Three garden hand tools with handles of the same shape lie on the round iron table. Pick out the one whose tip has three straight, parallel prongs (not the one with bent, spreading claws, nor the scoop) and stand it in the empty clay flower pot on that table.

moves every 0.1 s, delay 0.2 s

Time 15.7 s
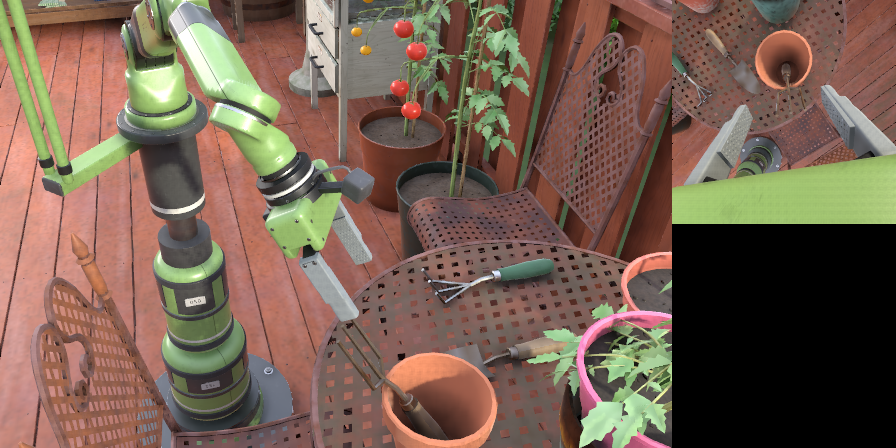C537 R505626393547588490480500402104

hold
hold
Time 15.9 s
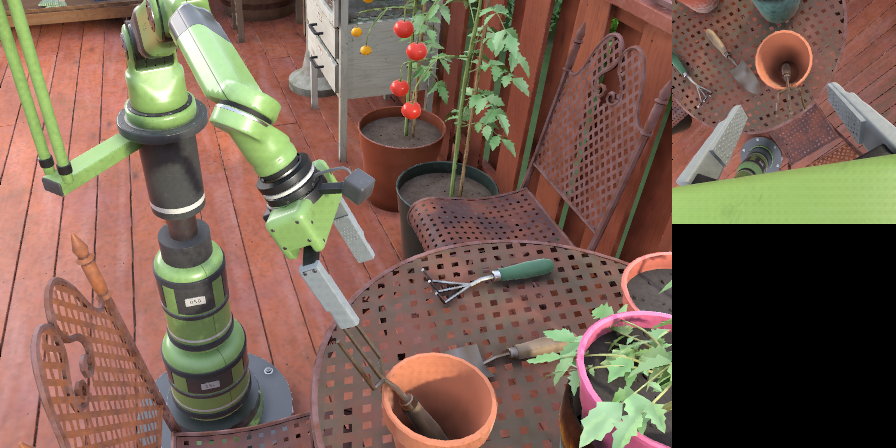C537 R505626393547588490480500402104

hold
hold
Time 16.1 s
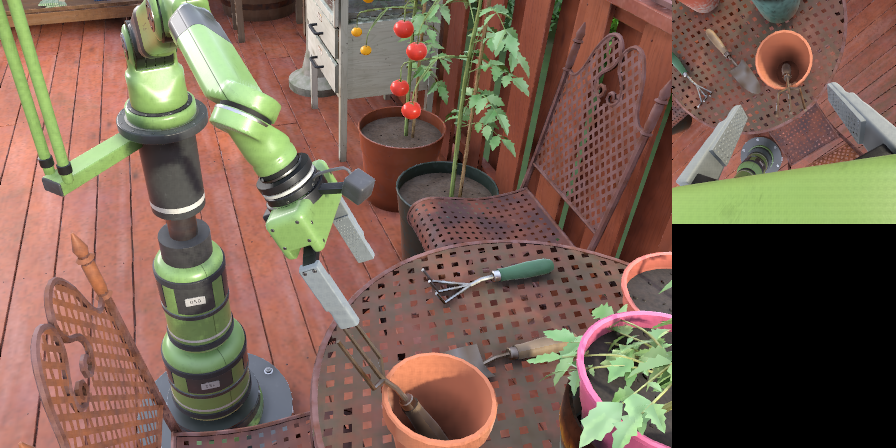C537 R505626393547587490480500402104

hold
hold
